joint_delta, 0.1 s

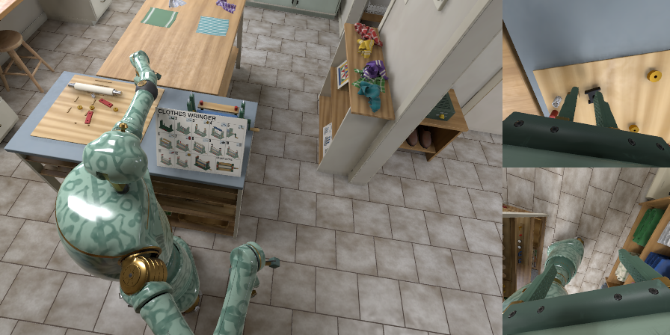R joints 125 76 -92 128 160 -133 103, 341 -331 273, 0 0 -100, 0 -100 0, 110. L joints 95 57 108 38 -74 -95 -117, 220 805 79, 0 0 -100, -78 -63 0, 28. Torso joints 329. Base. Camera 219 -489 1219, 27 47 -84, 93 -37 9

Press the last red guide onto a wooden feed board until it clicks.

R502500500502502499503500 L500502501498500500501501 B497502498
